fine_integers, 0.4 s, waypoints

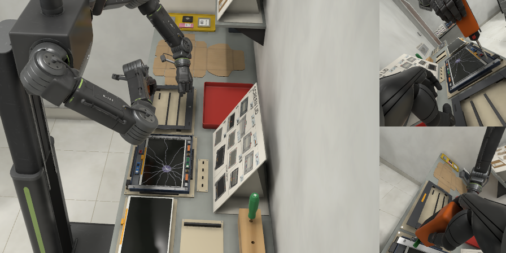R 271 214 209, -1 1 -100, 22 97 0, 35, tips 16 14 104, 15 63 105, 2 61 105, -11 59 102, -23 57 92. L 404 347 121, 0 -26 -96, -18 95 -26, 18, tips 14 -18 91, 14 -60 91, 5 -37 62, -8 -34 56, -18 -33 50. Base. Camera 510 -1317 1340, -3 77 -64, 100 5 2
27056,21443,20871,-3533,-31111,-78,3505,1588,1414,10422,1519,6250,10538,225,6107,10483,-1089,5899,10183,-2313,5693,9189,40352,34748,12117,2825,-30820,4127,1808,1371,-1788,9054,1389,-6047,9108,497,-3665,6249,-832,-3388,5552,-1802,-3306,4991,0,0,0

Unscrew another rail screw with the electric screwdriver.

26234,21452,19720,-3279,-31068,-77,2024,1765,5803,8423,1658,3623,9646,397,4768,10007,-997,5461,10076,-2296,5731,9185,40391,34753,12083,2829,-30819,4120,1831,1375,-1779,9056,1383,-6061,9113,495,-3666,6260,-837,-3417,5591,-1846,-3301,4997,-3,14,1
